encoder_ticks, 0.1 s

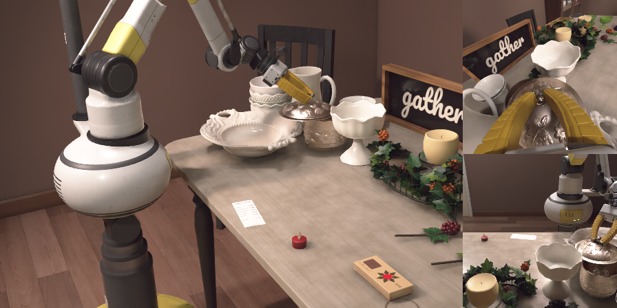R joints -17 44 154 -47 65 -111, 671 17 171, 60 -51 -62, -65 -76 0, 17. Torso joints 134. Camera -337 -1812 867, 34 86 -39, 92 -39 -7
1852,2544,3804,1509,2790,781,17,134

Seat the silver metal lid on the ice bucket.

1861,2565,3791,1517,2764,760,0,134
